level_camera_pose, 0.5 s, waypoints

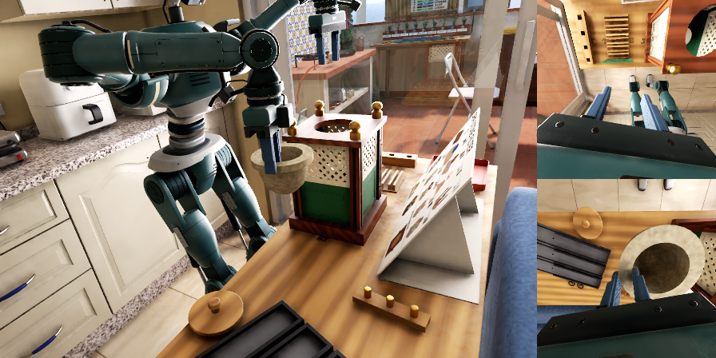R -23 257 602, 0 100 -1, 34 1 94, 20. L 162 136 1063, 0 100 0, -73 0 -68, 53. Base. Camera 536, -5 43 90, 99 12 0
R494564401500600499534501594020 L541534516500600500427500432053 B500500500

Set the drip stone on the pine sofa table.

R479600391500600500534500594000 L529550488500600500405500469046
